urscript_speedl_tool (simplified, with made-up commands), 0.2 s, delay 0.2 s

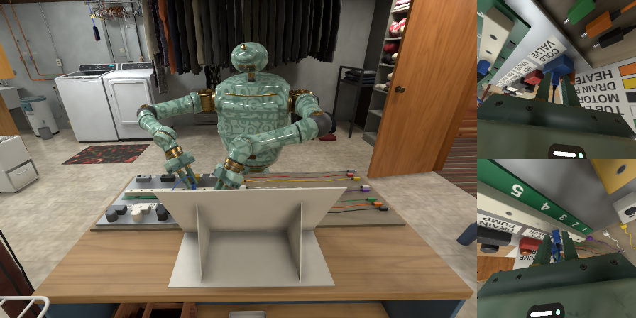R -199 467 757, 47 82 -34, 59 0 81, 22. L -94 469 649, -48 82 -33, 57 0 -82, 22. Base. Camera 537, -1 43 90, 100 3 0

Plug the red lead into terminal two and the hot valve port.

right: speedl(in_tool([-0.002, -0.002, -0.038, 0.00, 0.00, 0.00]), a=5)
right: rq_move(192)
left: speedl(in_tool([0.002, -0.002, -0.039, 0.00, 0.00, 0.00]), a=5)
left: rq_move(192)
set_base([0.000, 0.000, 0.00])
